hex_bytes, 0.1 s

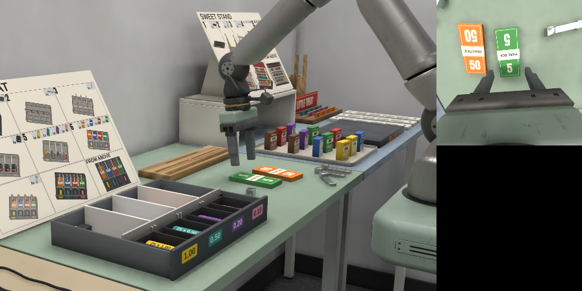R 70 359 1440, 13 99 -9, -54 0 -84, 68. Base. Camera 415, 0 22 97, 100 -2 0

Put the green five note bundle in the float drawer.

7F780583A80080080060C800800800
